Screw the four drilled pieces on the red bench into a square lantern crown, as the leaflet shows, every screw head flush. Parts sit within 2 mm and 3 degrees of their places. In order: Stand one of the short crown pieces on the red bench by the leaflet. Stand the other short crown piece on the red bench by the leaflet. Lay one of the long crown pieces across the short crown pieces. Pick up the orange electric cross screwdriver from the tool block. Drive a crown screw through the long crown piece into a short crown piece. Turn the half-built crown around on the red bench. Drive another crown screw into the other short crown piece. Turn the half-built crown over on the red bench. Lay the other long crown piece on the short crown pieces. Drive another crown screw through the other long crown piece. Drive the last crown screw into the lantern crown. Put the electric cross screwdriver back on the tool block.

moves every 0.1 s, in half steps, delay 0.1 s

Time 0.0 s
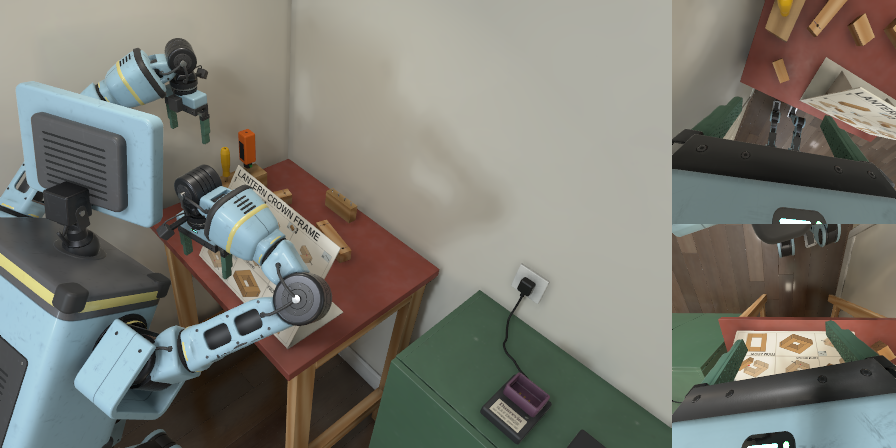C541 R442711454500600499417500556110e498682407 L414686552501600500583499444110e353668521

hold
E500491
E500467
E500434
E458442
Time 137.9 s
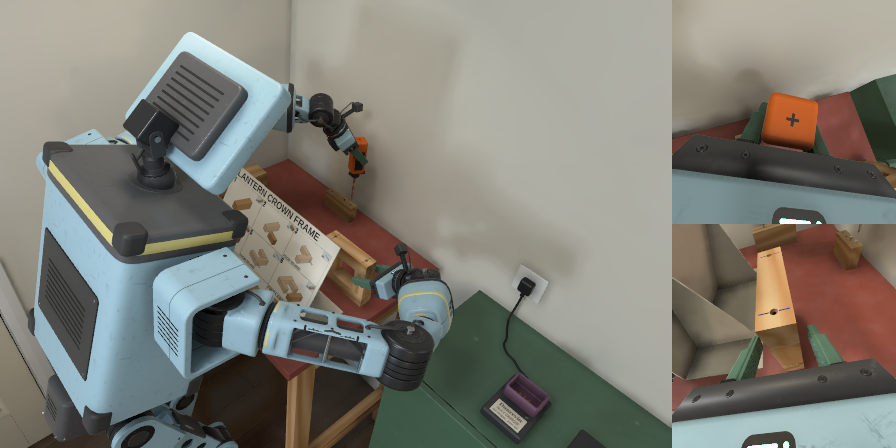C541 R536744485440550562573501569056e543688383 L536708573562576517526499404042e425668554

R500500500500500500460
R500500500500500500462
hold
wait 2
L499498501500492500500
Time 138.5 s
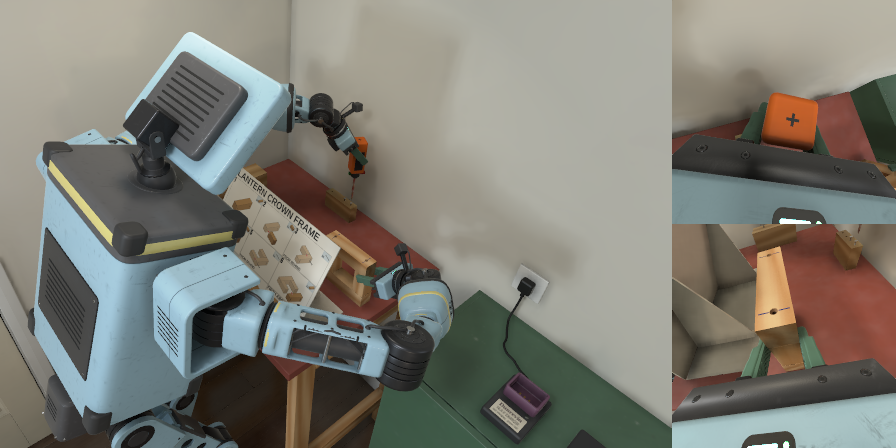C541 R536744485440550562573501569038e543688383 L536708573562576517526499404042e425668554

L499498501500484500500
L499498501500476500500
L497498503500470500500
L497498503500470500500
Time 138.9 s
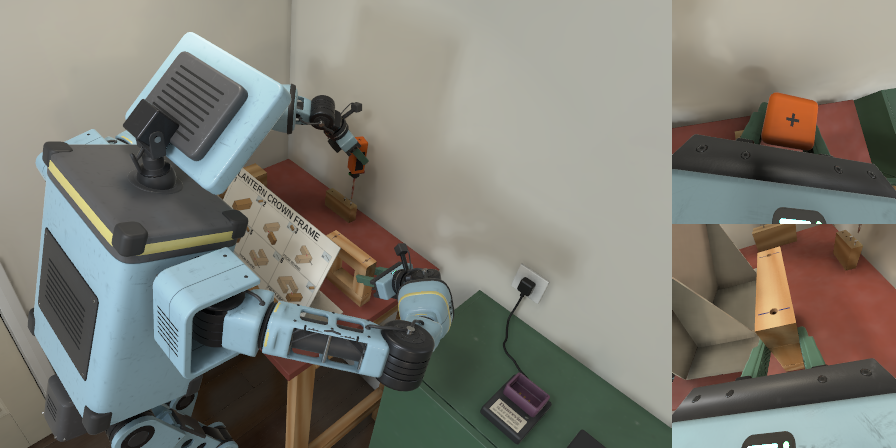C541 R536744485440550562573501569038e543688383 L536708574560576525539499408042e426666553

L497498503501470499500
L497498503503476500500
L499498501501484501500
L499498501500492500500
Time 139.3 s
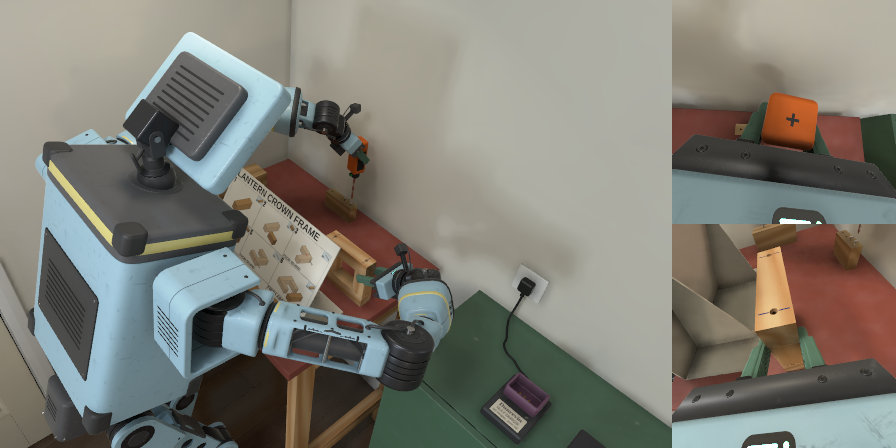C541 R536744485440550562572501569038e543688383 L535708574553576537557500418042e429663550

hold
hold
hold
L500508500
L500518500
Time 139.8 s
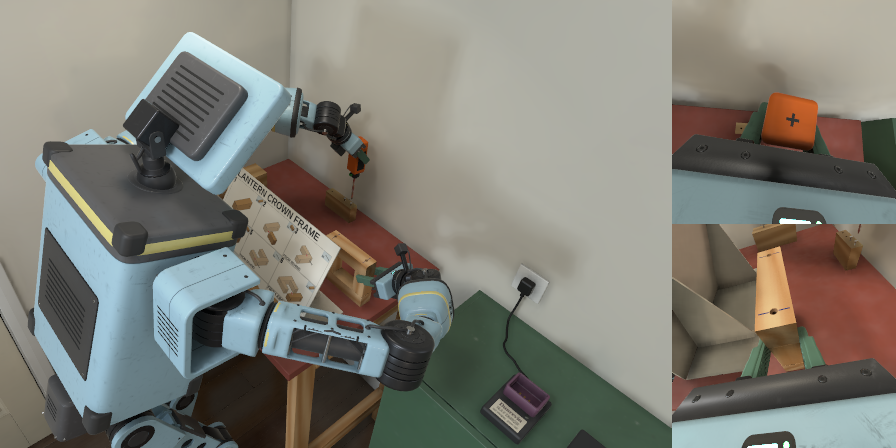C541 R536744485440550562572501569038e543688383 L535708574553576538558500419042e429664550

L500522500499500501500
L500516500
L500512500
L500512500
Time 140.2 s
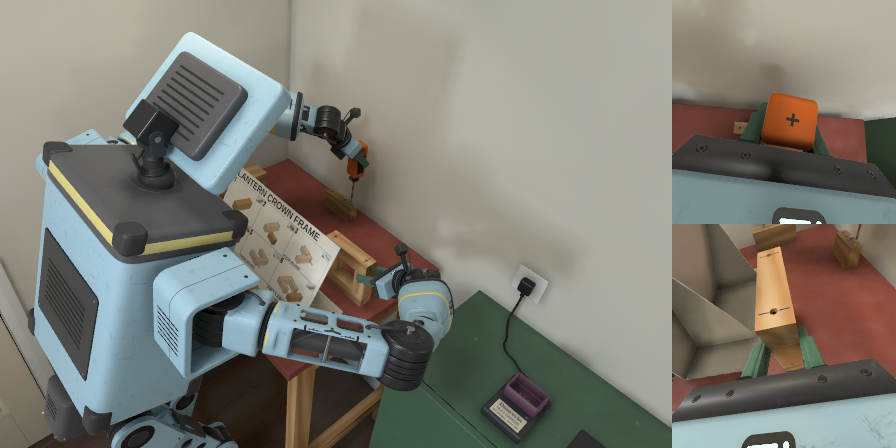C541 R536744485440550562572501569038e543688383 L535712575553576537558499419042e430665550

hold
hold
hold
L500510500
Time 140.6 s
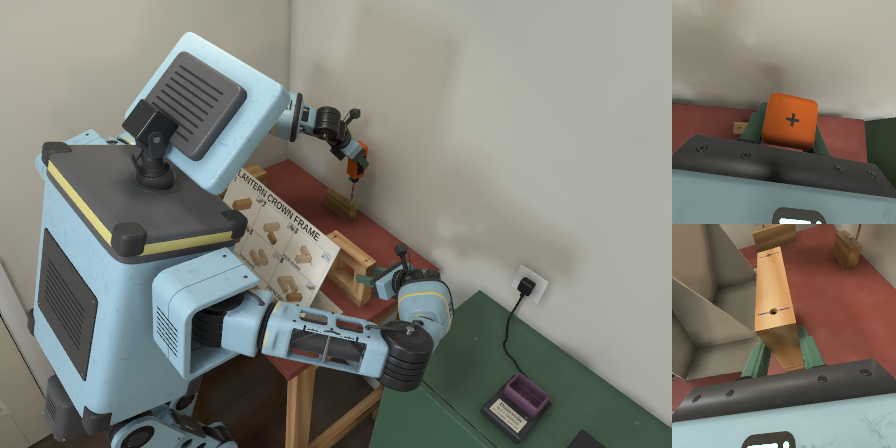C541 R536744485440550563573501569038e543688383 L535713575553576537558499419042e430666550

hold
L501512501
hold
hold
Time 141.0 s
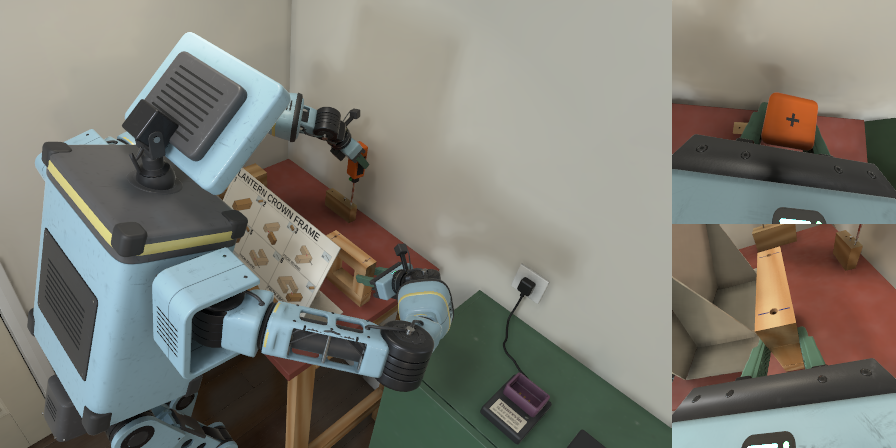C541 R536744485440550563573501569038e543688383 L535713575553576537559499419042e430666550

hold
L500498500
L500486500
L500470500
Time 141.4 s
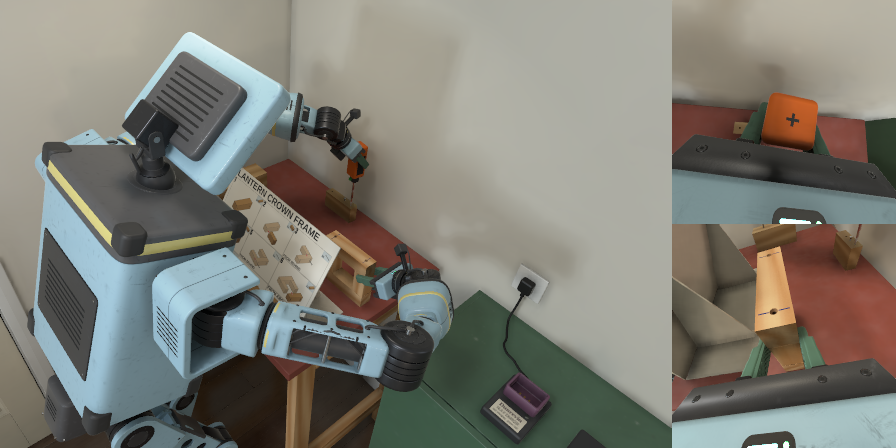C541 R536744485440550563573501569038e543688383 L535713575552577537558500419042e430666550

L500458497
L500460497
L499462499
L499462499
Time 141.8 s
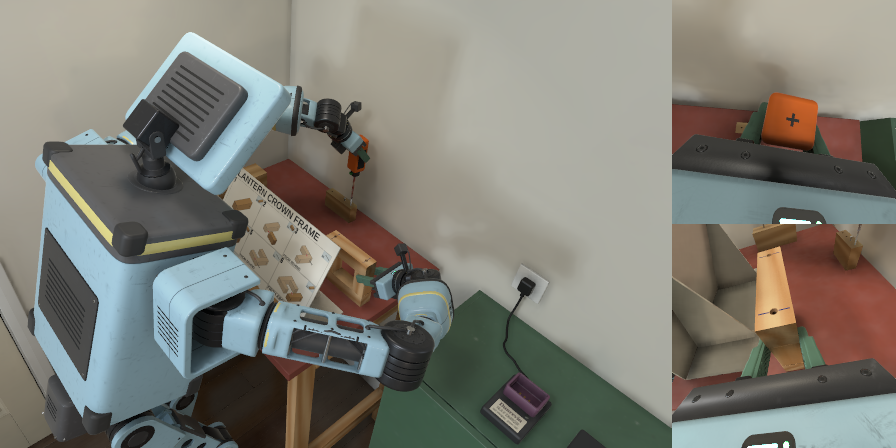C541 R536744485440550562573501569038e543688383 L535705575552577537558500419042e429662549

L499460499
L500444500
L501426499
L501420490500502500500
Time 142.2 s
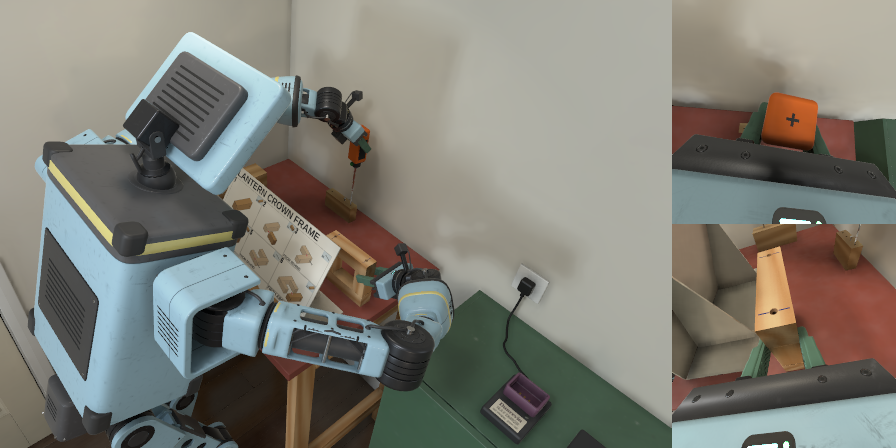C541 R536744485440550562572501569038e543688383 L535697575553576537558499419042e429659548

L501422476500506500500
L504444443500514500500e494466489
L509470409500522500500e494470492
L510486391500524500500
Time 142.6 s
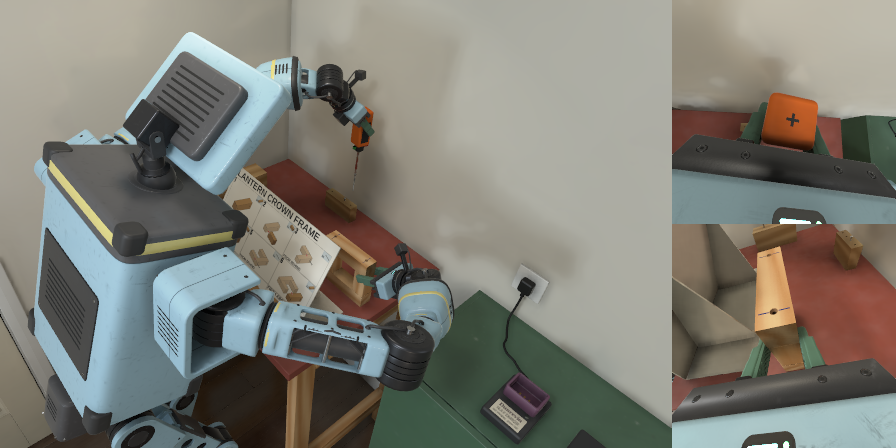C541 R536744485440550562572501569038e543688383 L536681566555577533552499415042e429650545

L510484388499524499500
L508488389500524500500
L508488389500524500500
L508486389500524500500
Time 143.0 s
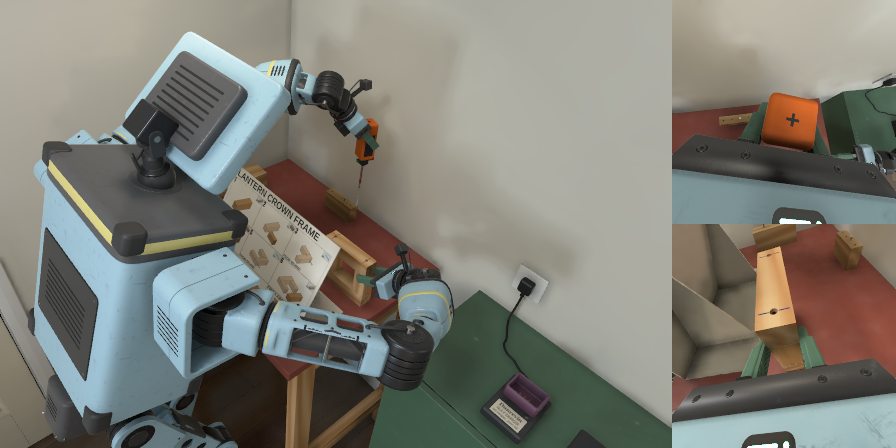C541 R536744485440550562572501569038e543688383 L538678542560576523536500407042e430647542

L508486389500524500500
L508486389500522500500
L507486391499522501500
L507486391499524501500
